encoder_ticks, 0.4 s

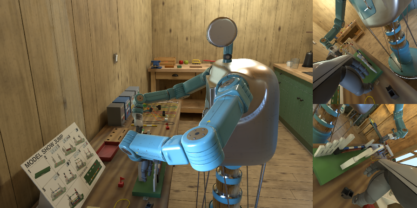R joints 55 36 -58 75 94 -69 -86, 505 -167 125, 19 6 -98, -26 96 1, 71, tips 15 5 125, 21 89 125, 4 94 125. L joints 61 68 -76 106 109 -60 -71, 370 261 162, 0 0 -100, 10 99 0, 25, tips 16 -27 124, 22 -67 126, 4 -67 125. Torso joints 364. Base. Camera 208 1074 725, 14 -94 -30, -99 -14 -1
2673,2454,1385,2898,3115,1266,1067,71,15,5,125,21,89,125,4,94,125,2737,2820,1184,3254,3286,1367,1237,25,16,-27,124,22,-67,126,4,-67,125,364,0,0,2048

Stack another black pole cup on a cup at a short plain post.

2649,2397,1395,2754,3127,1279,887,39,15,21,124,21,76,125,4,74,125,2737,2820,1184,3254,3286,1367,1238,26,16,-27,124,22,-67,126,4,-67,125,364,0,0,2048
